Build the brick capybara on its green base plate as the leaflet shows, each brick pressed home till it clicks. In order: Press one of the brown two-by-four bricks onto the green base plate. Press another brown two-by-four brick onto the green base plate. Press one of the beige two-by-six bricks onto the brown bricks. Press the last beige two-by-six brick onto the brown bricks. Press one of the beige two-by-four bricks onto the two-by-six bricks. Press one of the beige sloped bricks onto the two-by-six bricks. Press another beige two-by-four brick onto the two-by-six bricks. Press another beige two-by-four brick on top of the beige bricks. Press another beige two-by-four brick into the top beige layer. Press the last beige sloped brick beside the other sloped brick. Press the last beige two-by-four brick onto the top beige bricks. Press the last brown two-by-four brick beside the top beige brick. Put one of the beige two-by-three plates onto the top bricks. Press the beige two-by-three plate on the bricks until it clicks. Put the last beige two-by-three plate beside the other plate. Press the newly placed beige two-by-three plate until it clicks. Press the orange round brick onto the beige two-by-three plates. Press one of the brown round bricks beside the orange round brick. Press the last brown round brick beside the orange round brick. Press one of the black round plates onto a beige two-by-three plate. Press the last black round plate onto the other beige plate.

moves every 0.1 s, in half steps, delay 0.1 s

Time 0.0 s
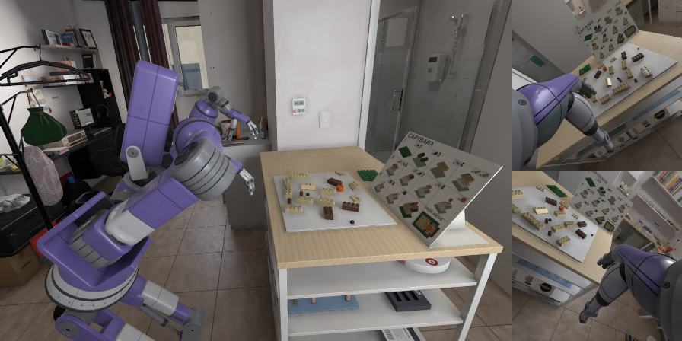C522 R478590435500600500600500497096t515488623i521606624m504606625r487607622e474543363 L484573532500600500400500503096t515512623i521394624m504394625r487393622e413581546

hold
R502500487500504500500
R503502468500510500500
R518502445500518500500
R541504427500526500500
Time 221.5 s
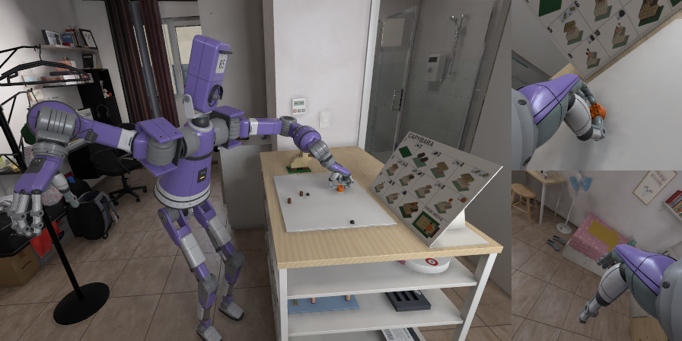C522 R381572379500600500492500400096t515488623i521606624m504606625r487607622e339533465 L593635512500600500400500499015t517475607i517433608m506456571r490460563e541573581

L500472500t500493498i501508497m500500497r500500497
L497450508t500495498i501507498m500500497r500499497
L492430524m500500497
L483426549i501507497m500500497r500499497
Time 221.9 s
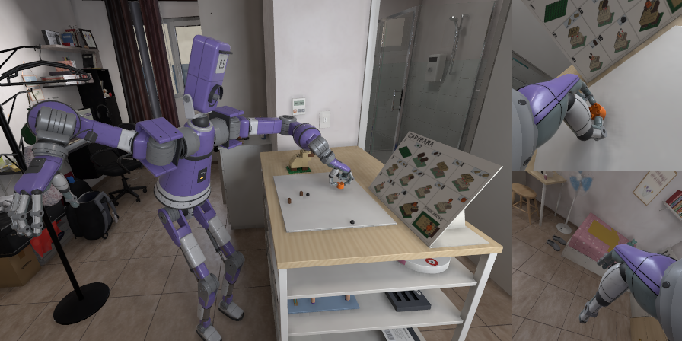C522 R381572379500600500492500400096t515488623i521606624m504606625r487607622e339533465 L592629512500600500400500499015t517475607i517433608m506456567r490459559e540572583

L470436579500498500500t500494498i502508497m500500497r500499498
L462444600t500493497i502509496m500499498
L460448607500496503500t500491496i502510495r500499499
L460450610t500490496i501511495m500499499r500499499
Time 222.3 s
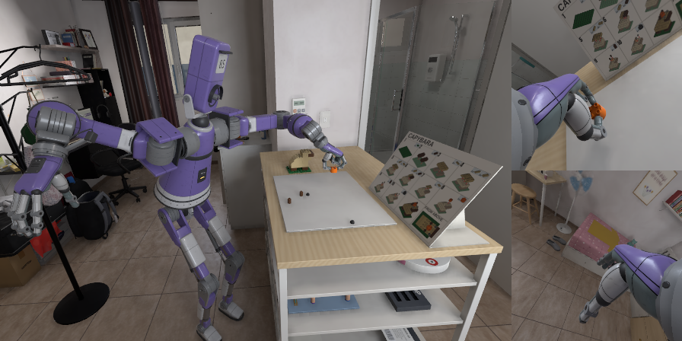C522 R381572379500600500492500400096t515488623i521606624m504606625r487607622e339533465 L587615527501600500400501498015t517475607i518433608m506456564r490458556e533567598

L459452609501498501500t501489495i502513494
L459456609500498500500t500487495i502514494
L460460610
L460466610501498501500e403502560
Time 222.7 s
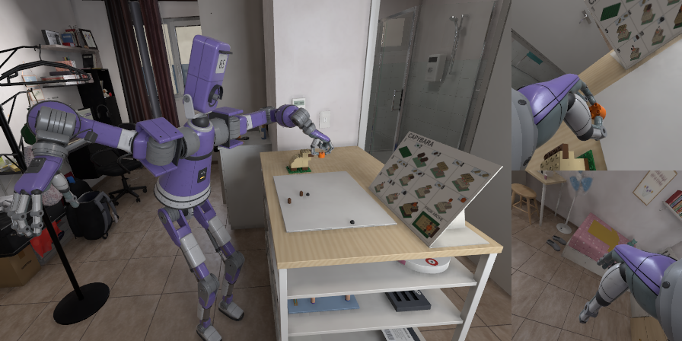C522 R381572379500600500492500400096t515488623i521606624m504606625r487607622e339533465 L578604551501600500400501496016t517475607i517433608m506455563r490457556e515563616

L459474612501496501500t500489495i502512494
L462488603t501488495i503513493
L465498598501498501500t500489496i502512494
L473512574500498500500t500491496i502511495
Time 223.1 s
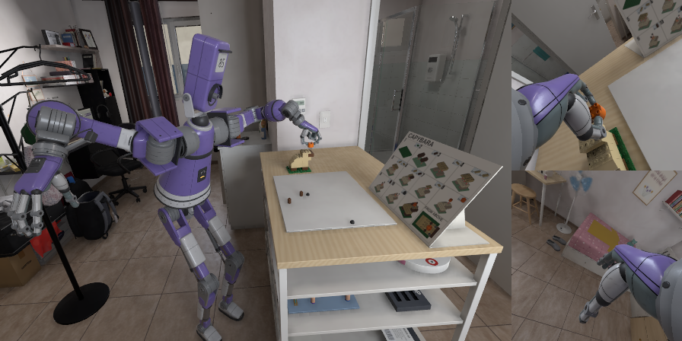C522 R381572379500600500492500400096t515488623i521606624m504606625r487607622e339532465 L569599575501600500400501495016t517475607i517433608m506455563r490457556e493563628

L481532550t501489496i502512495
L489540526501498501500t501488495i503513494
L497534511t500492497i501510496
L500522503t500495498i501507497e497508500
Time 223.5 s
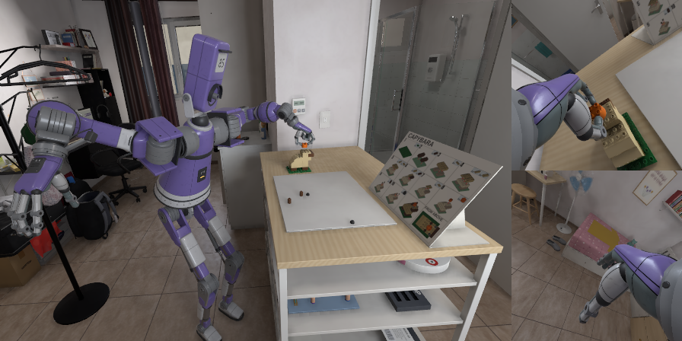C522 R381572380500600500492500400096t515488623i521606624m504606625r487607622e339532465 L565604587500600500400500494016t517475607i518433608m506455563r490457556e481563631

hold
hold
hold
hold
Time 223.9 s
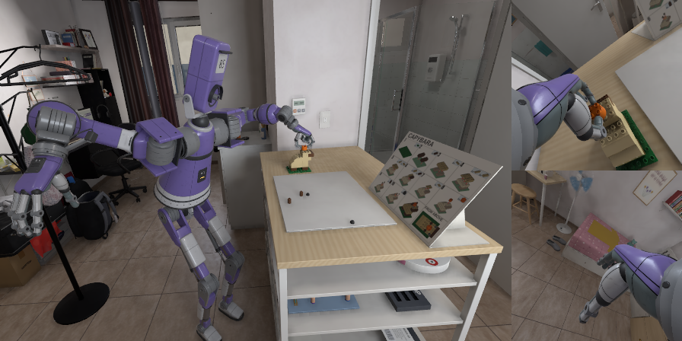C522 R381572380500600499492499400096t515488623i521606624m504606625r487607622e339533465 L565607587500600501400500493016t517475607i518433608m506455563r490457556e480564631

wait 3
L501502501500502500500
L500504503500504500500
L500506503
L501506501
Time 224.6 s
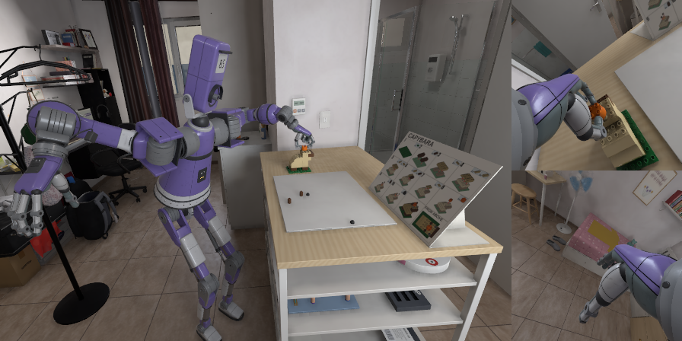C522 R381572379500600500492500400096t515488623i521606624m504606625r487607622e339533465 L565607587500600501400500495016t517475607i518433608m506455563r490457556e480564631

L500506500
L500506500
L500506500
L500506500
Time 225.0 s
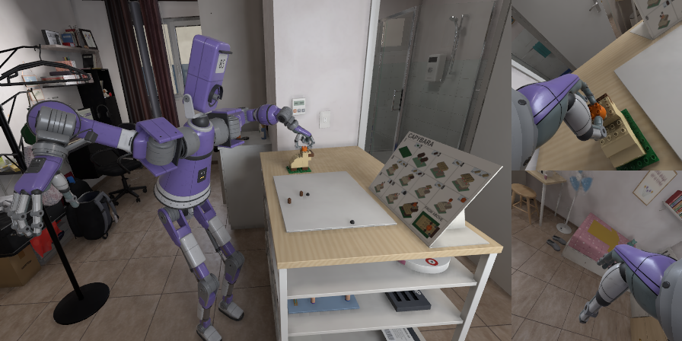C522 R381572379500600500492500400096t515488623i521606624m504606625r487607622e339533465 L565609587500600501400500495016t517475607i518433608m506455563r490457556e480564631

L500508500t500494497i501509496
Lt500492497i501510496
Lt500491497i501511495
L500506500t501490496i502512494
Lt501488496i502513494
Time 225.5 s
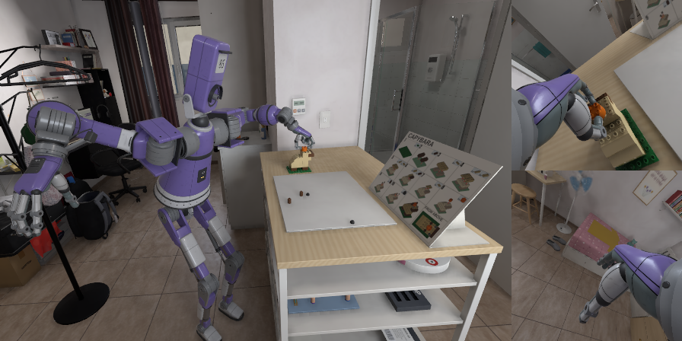C522 R381572379500600500492500400096t515488623i521606624m504606625r487607622e339533465 L565609587500600501400500495016t517475607i517433608m506455563r490457556e480564631

Li502514494
L500508500
L500512500
L500516500
L501520501499500501500
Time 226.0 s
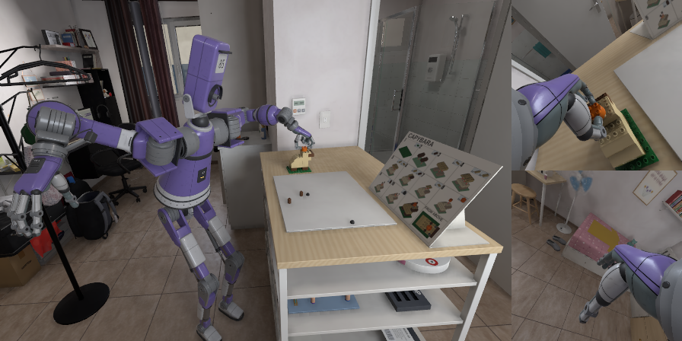C522 R380572379500600500492500400096t515488623i521606624m504606625r487607622e339533465 L565609587501600501400501495016t517475607i517433608m506455563r490457556e480564631

L499518501
hold
L500514500
L500510500
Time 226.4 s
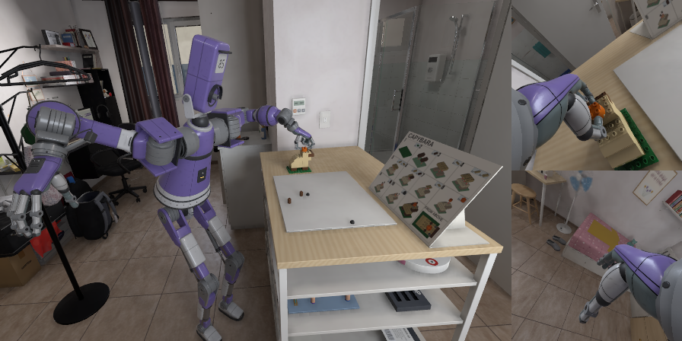C522 R380572379500600500492500400096t515488623i521606624m504606625r487607622e339533465 L565611587501600500400501495016t517475607i517433607m506455563r490457556e479564631

L500506500
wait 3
L500500500
hold
hold
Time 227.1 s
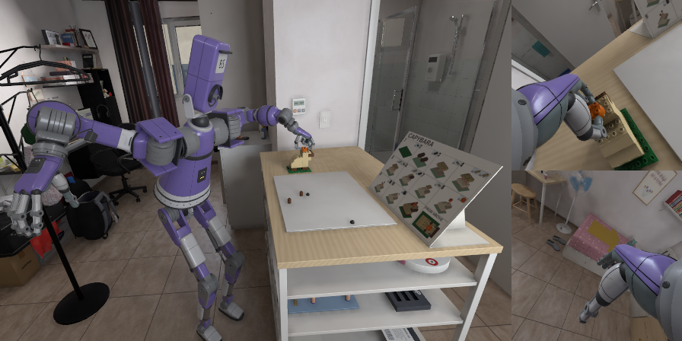C522 R381572379500600500492500400096t515488623i521606624m504606625r487607622e339533465 L565610587500600500400500495016t517475607i517433608m506455563r490457556e479564631

hold
Lt501492497i502508496
Lt500499500i500502500
Lt500501500i500499500
Lt500502500i500498500
Lt500503500i500498500
Lt499503500i499498500
Lt499505500i499494500m500501503r500501503
Lt499503500m500502507r500501505
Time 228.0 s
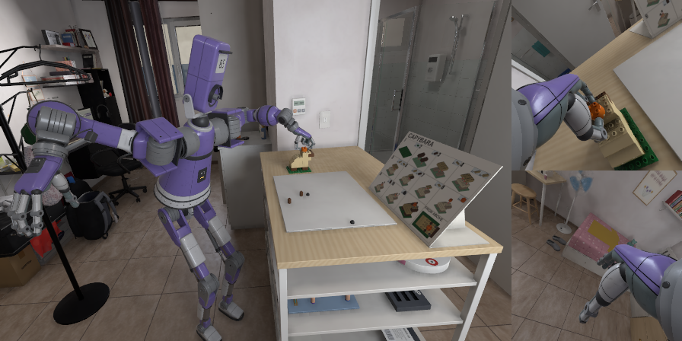C522 R381572379500600500492500400096t515488623i521606624m504606625r487607622e339533465 L565611587500600500400500495020t517478607i517431608m506455563r490457556e479564631

Lt500501499m500502507r500501506
Lm500501507r500501506
Lm500500505r500501505
L500498500r500501504
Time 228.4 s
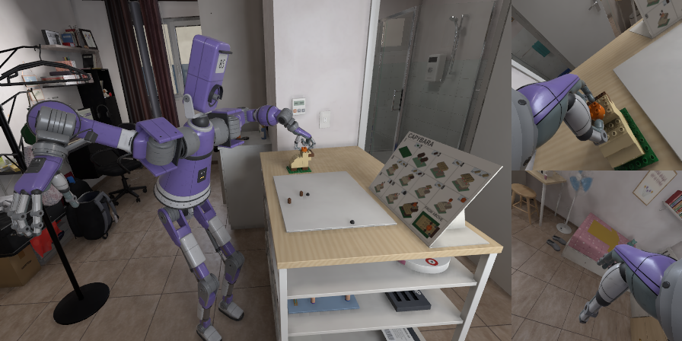C522 R381572379500600500492500400096t515488623i521606624m504606625r487607622e339533465 L565611587500600500400500495024t516481606i516425608m506457570r490459562e479564631

L500488500m500499502
L500472500
L499454493500502500500
L494438476500508500500
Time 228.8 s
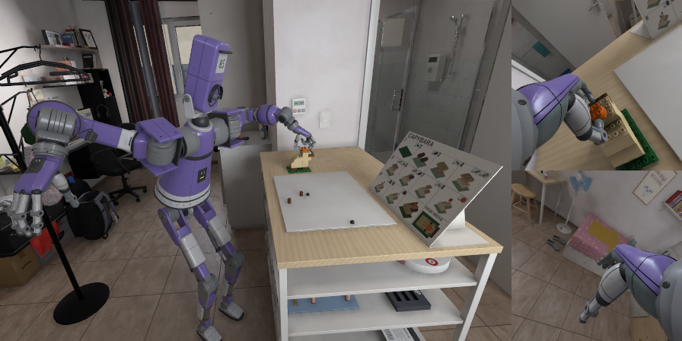C522 R381572379500600500492500400096t515488623i521606624m504606625r487607622e339533465 L565608587500600500400500495025t516481606i516425608m506456574r490460566e479564631

L488444446500518500500e524500497
L481472411500528500500e541506492
L479502386500536500500
L484520376500540500500
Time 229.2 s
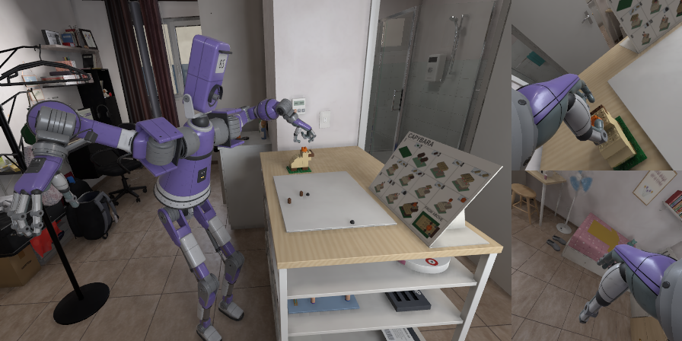C522 R381572380500600499492499400096t515488623i521606624m504606625r487607622e339533465 L563597576500600500400500507025t516481606i516425608m506456574r490460566e485564630

L491530375500542500500
L495536379500540500500
L492542379499538501500
L488544381499536501500
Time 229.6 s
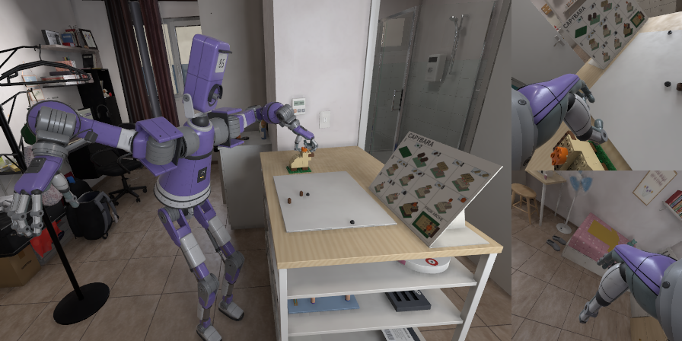C522 R381572380500600500492500400096t515488623i521606624m504606625r487607622e339532465 L560603550500600501407500537025t516481606i516425608m506456574r490460566e501562625

L480546385500534500500
L472546390499534499500
L466544393497534500500
L463540404497530500500
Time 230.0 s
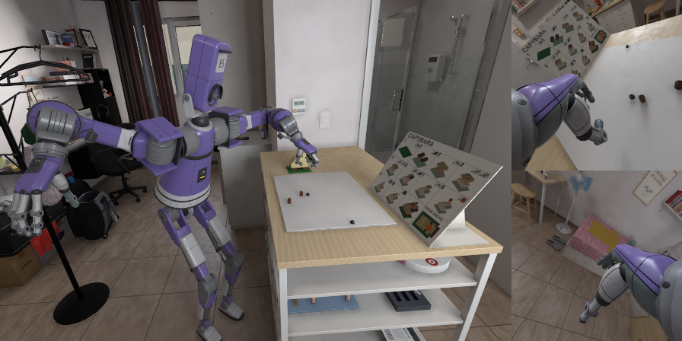C522 R381572379500600500492500400096t515488623i521606624m504606625r487607622e339532465 L556613525500600501420500560025t516481606i516425608m506456574r490460566e519564613

L466538422500526500500
L470538444500520500500
L477538461500514500500
L488532481
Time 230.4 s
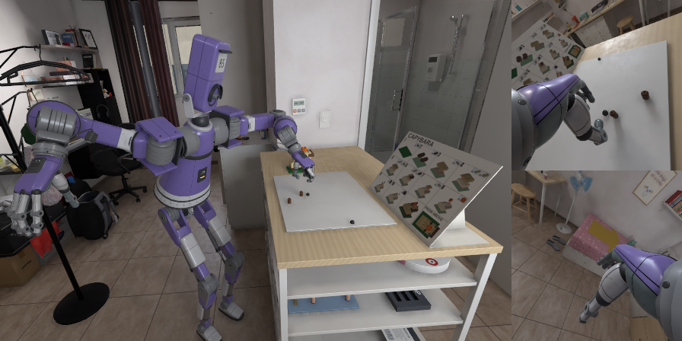C522 R381572379500600500492500400096t515488623i521606624m504606625r487607622e339532465 L548622507500600501433499574025t516481606i516425608m506456574r490460566e530568601

L496522493497502500500
L499512499
hold
hold
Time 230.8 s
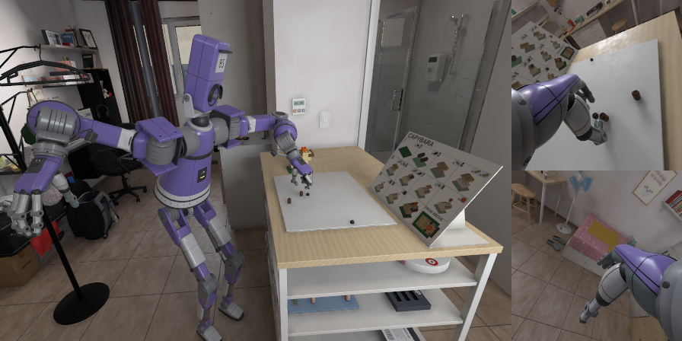C522 R381572380500600500492500400096t515488623i521606624m504606625r487607622e339532465 L546627505500600500435500576025t516481606i516425608m506456574r490460566e532570599

hold
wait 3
L501514501t500496500i500505500
L501526501i501505500e503498497
L500532503i501505500e503500494
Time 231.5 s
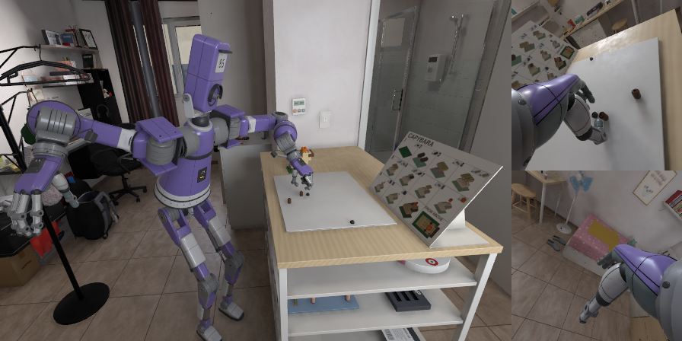C522 R381572379500600500492500400096t515488623i521606624m504606625r487607622e339532465 L546629505500600500435500576022t516479606i517428608m506456574r490460566e532570599

L501530501i500503500e502506496
L501524501t501498500i500502500
L500516500t500501500
L499508501t500497499i501505498m500500498r500500499
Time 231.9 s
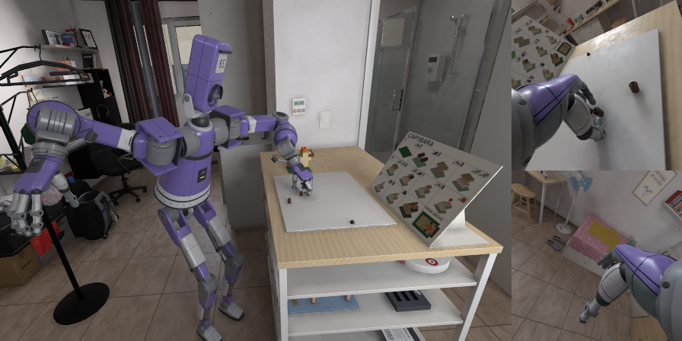C522 R381572379500600499492499400096t515488623i521606624m504606625r487607622e339533465 L547634505500600500435500576017t517476606i517432608m506456574r490460566e532571598

Lt500501500i500501500m500501500r500501500
L500500500t501495499i501504498m500500499r500500499
Lt500499501i499497501m500500501r500500501
hold
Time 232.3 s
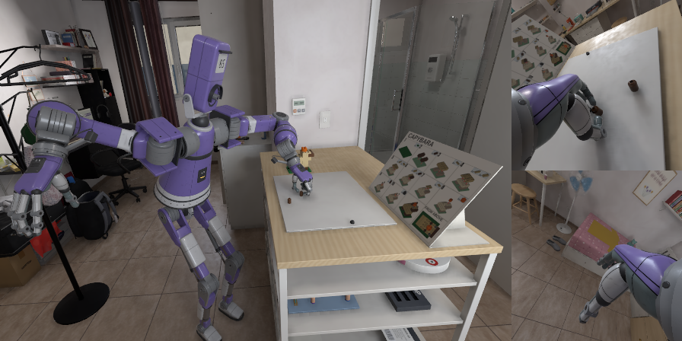C522 R381572380500600500492500400096t515488623i521606624m504606625r487607622e339533465 L547635505500600500435500576013t517474606i518435607m506457573r490460565e532571598

hold
Lt500498500i500503500
Lt501495500i501505500
Li501505500
Li501505500
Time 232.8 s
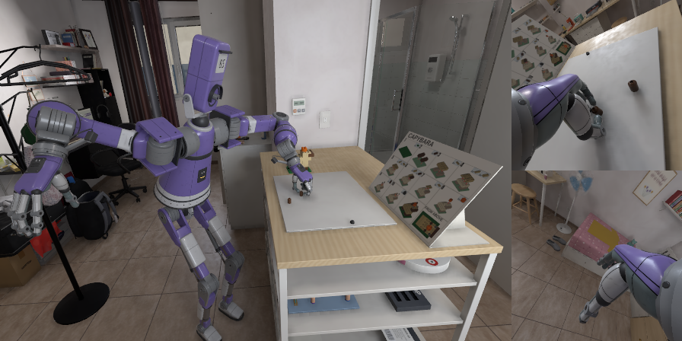C522 R381572379500600500492500400096t515488623i521606624m504606625r487607622e339533465 L547635505500600500435500576011t517472607i517435608m506457574r490460566e532571598

Li500505500
Lt500499500i500505500
Lt500498500i501505500
Lt500500499i500502499
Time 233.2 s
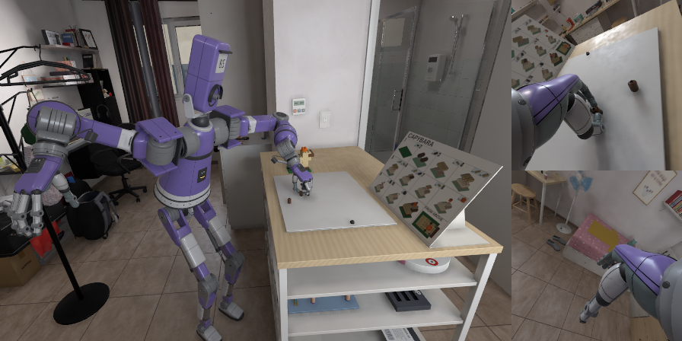C522 R381572379500600500492500400096t515488623i521606624m504606625r487607622e339533465 L547635505500600500435500576005t518469607i518440608m506457574r490460566e532571598

Lt500496497i501504497m500500498r500500498
Lt501492495i501507495m500500497r500500497
Lt501491496i502508496m500500497
Lt501491497i502510496m500500497r500500497
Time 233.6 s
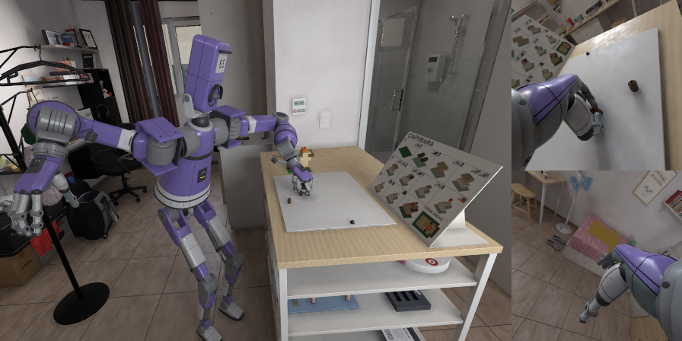C522 R381572379500600500492500400096t515488623i521606624m504606625r487607622e339533465 L547635505500600500435500576003t518467606i518441608m506457572r490460565e532571598

L500498500m500500497r500500497
L500480500i501510495m500500497
L501456504m500500497r500500497
L511432520500496500500
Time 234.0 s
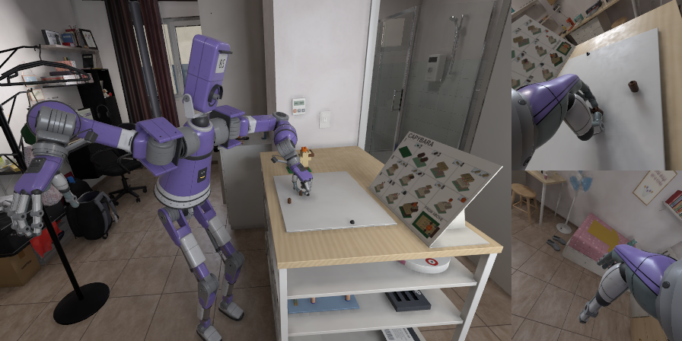C522 R381572379500600500492500400096t515488623i521606624m504606625r487607622e339533465 L547633505500600500435500576003t518467607i519442608m506456568r490460561e532570598

L521422543500490500500t501491495m500500497r500499497
L531426575500482500500
L537438602500476500500
L535446615501474501500m500499498r500499498
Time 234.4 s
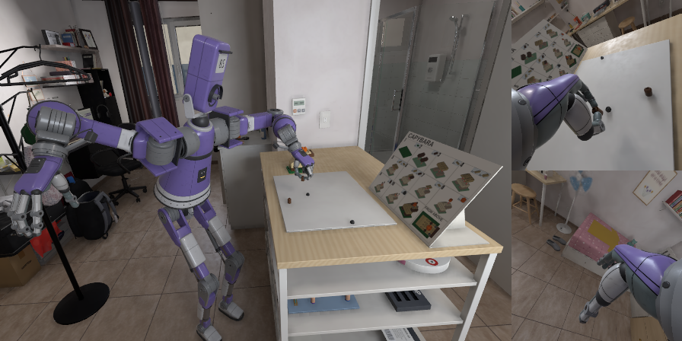C522 R381572379500600500492500400096t515488623i521606624m504606625r487607622e339533465 L551618515500600499430501571003t518467606i518442608m506456565r490459558e525565608

L528446619501474501500e411492566
L517450618501474499500
L511452624501472499500
L511458626501470501500
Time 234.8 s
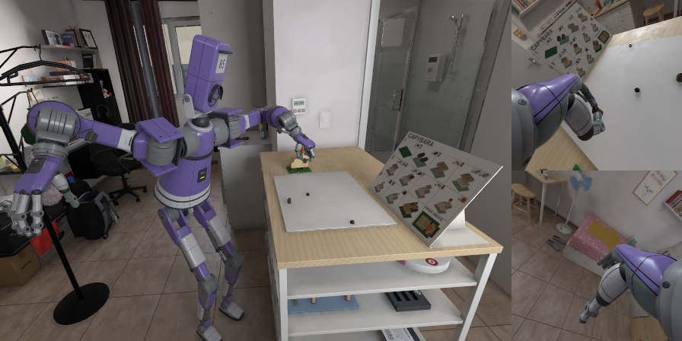C522 R381572379500600500492500400096t515488623i521606624m504606625r487607622e339533465 L557607540500600500417501556003t518467606i518442608m506455563r490458556e505563622

L516468624501470501500e418506529
L519478618500472500500
L521488606500476500500
L519502586501480499500
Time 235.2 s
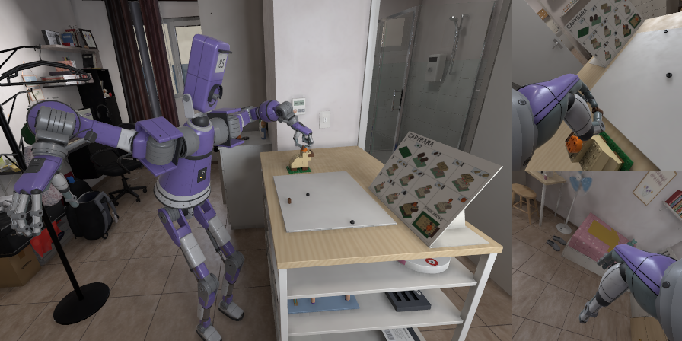C522 R381572380500600499492499400096t515488623i521606624m504606625r487607622e339532465 L560599566501600499407501537003t518467606i518442608m506455563r490458556e486564630

L515514563502484496500e469508504
L507522540500490494500
L504522519499496493500
L500516506
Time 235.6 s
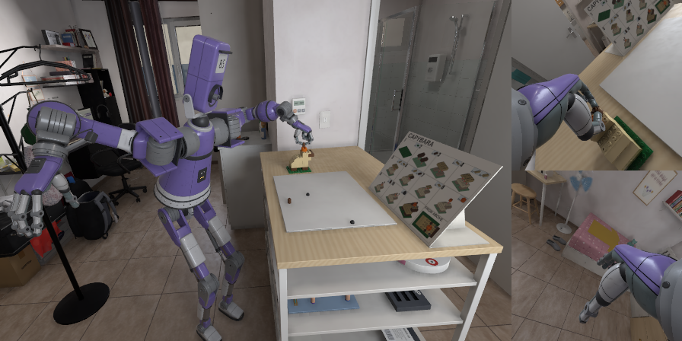C522 R381572379500600500492500400096t515488623i521606624m504606625r487607622e339533465 L563601581503600499403503526003t518467606i518442608m506455563r490458556e478565631

L500506500
hold
Lt500492496i502510494r500499500
hold
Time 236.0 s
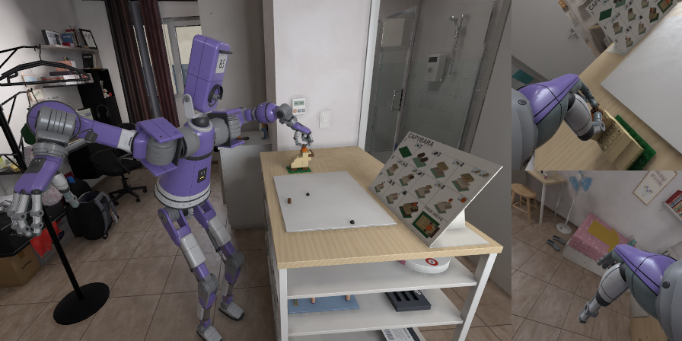C522 R381572379500600500492500400096t515488623i521606624m504606625r487607622e339533465 L564603582505600499403505525004t518467606i518442608m506455563r490458556e477565631

hold
hold
L500504497
L500508494
L499516496
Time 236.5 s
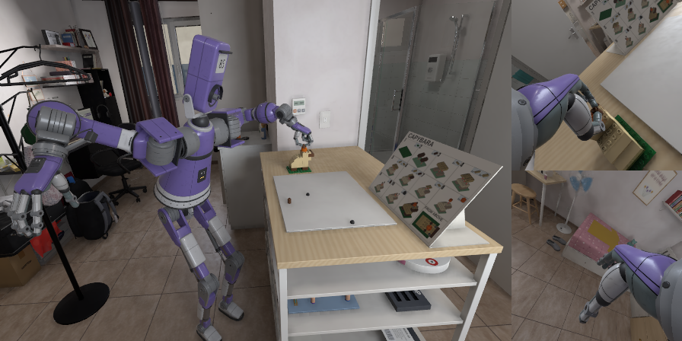C522 R381572379500600500492500400096t515488623i521606624m504606625r487607622e339533465 L564604581505600499403505525004t518467607i518442608m506455563r490457556e477565631

L499522499
L500520503
L501514504
L501510504
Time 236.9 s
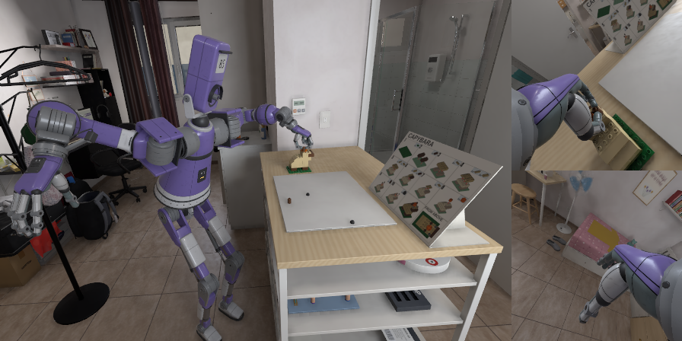C522 R381572379500600500492500400096t515488623i521606624m504606625r487607622e339533465 L564607581505600499403505525004t518467607i518442608m506455563r490457556e477565631

L501506501
L500506500
L500508500
hold
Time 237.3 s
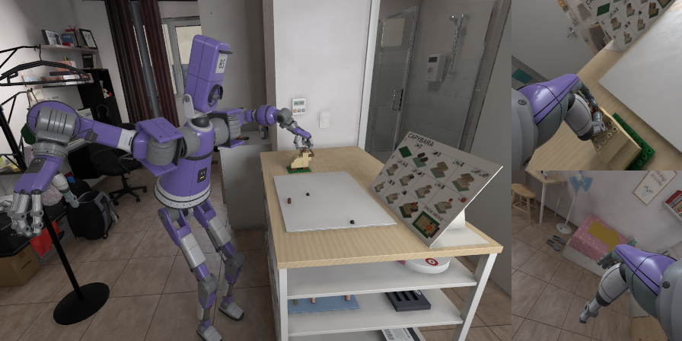C522 R381572379500600500492500400096t515488623i521606624m504606625r487607622e339533465 L564609581505600499403505525004t518467606i518442608m506455563r490457556e476565631

L500508500
hold
hold
L501504501
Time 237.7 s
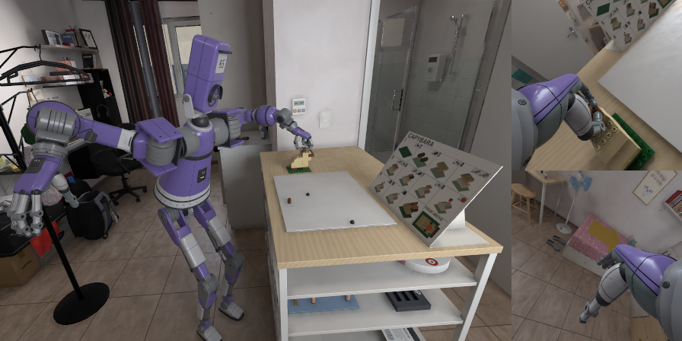C522 R380572379500600500492500400096t515488623i521606624m504606625r487607622e339533465 L564609581505600499403505525004t518467606i518441608m506455563r490457556e476565631

hold
hold
L503504500
L501504499
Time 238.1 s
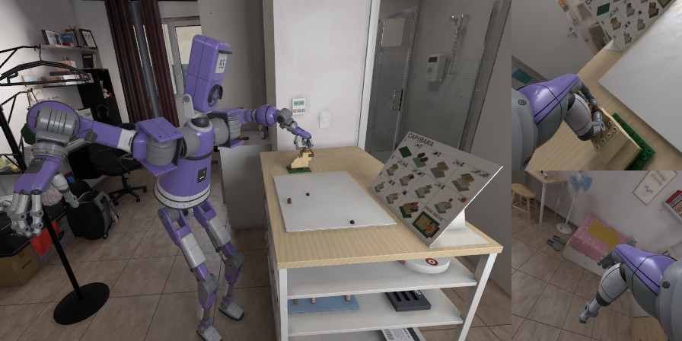C522 R381572379500600500492500400096t515488623i521606624m504606625r487607622e339533465 L564609581505600499403505525004t518467606i518441608m506455563r490457556e477565631

L500504497
L499504499
L497504500
L496504501
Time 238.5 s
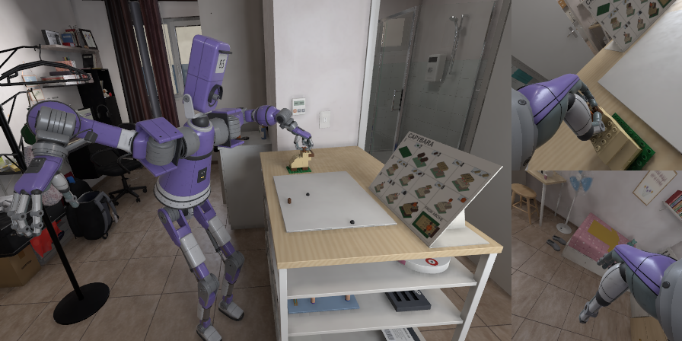C522 R381572380500600500492500400096t515488623i521606624m504606625r487607622e339533465 L564609581505600499403505525004t518467606i518441608m506455563r490457556e477565631

L497504503
L498504504
L501504504
hold
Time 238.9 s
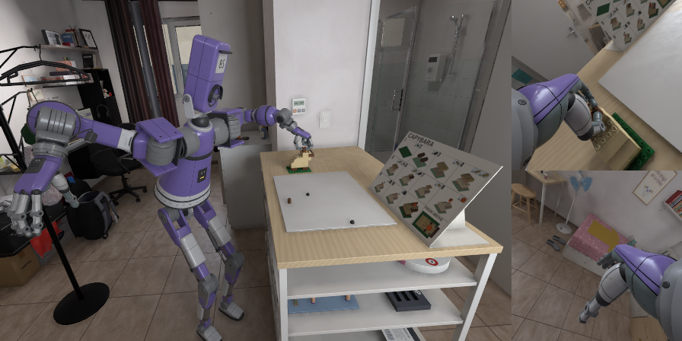C522 R381572379500600500492500400096t515488623i521606624m504606625r487607622e339533465 L564609582505600499403505525004t518467606i518441608m506455563r490457556e476565631

L504502502
L504502499
L503502497
L499502499
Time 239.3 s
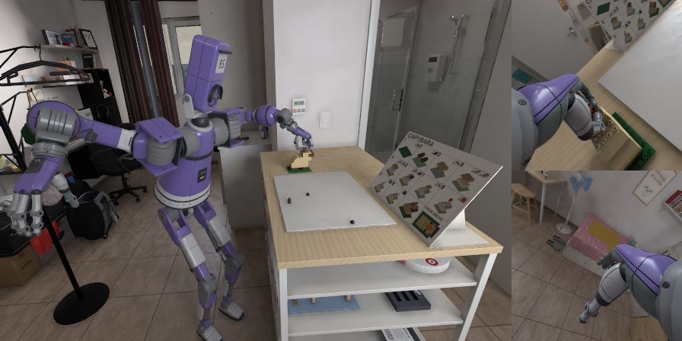C522 R381572379500600500492500400096t515488623i521606624m504606625r487607622e339533465 L564609582505600499403505525004t518467606i518441608m506455563r490457556e477565631

L497504500
L497504500
L497506500
hold
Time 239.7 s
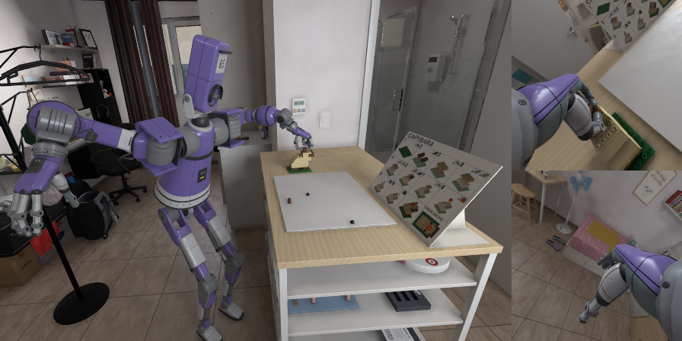C522 R381572379500600500492500400096t515488623i521606624m504606625r487607622e339533465 L564610582505600499403505525004t518467606i518441608m506455563r490457556e476565631

hold
hold
L499504499
L499506499
L500508500e500508500
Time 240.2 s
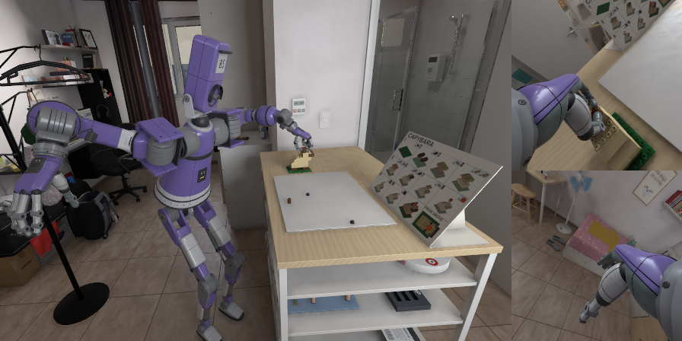C522 R381572379500600500492500400096t515488623i521606624m504606625r487607622e339533465 L564610582505600499403505525004t518467606i518441608m506455563r490457556e476565631

L500508500
hold
hold
hold
L500506500
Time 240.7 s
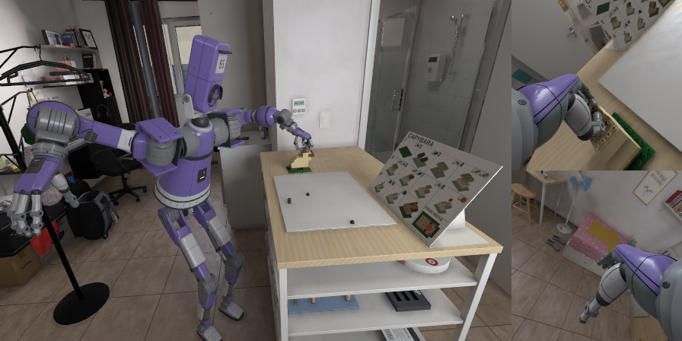C522 R381572379500600500492500400096t515488623i521606624m504606625r487607622e339533465 L564610582505600499403505525004t518467606i518441608m506455563r490457556e476565631

hold
hold
L500500500
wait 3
Lt500496498i501507496
Lt500499500i500501500
Lt500501500i500499500
Lt500502500i500498500
Lt500503501i500498500
Lt500503501i500498500
Lt500506501i499494500m500501503r500501503
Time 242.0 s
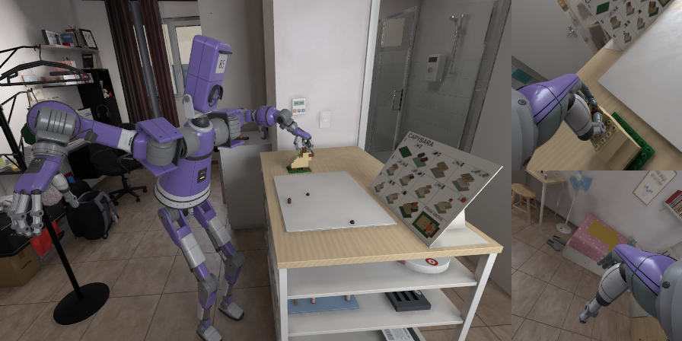C522 R381572379500600500492500400096t515488623i521606624m504606625r487607622e339533465 L564610582505600499403505525007t518469607i518439608m506455563r490457556e477565631

Lt499503499m500500506r500502506
Lm500500506r500503507
Lm500500506r500501505
Li500500499m500501505r500500504
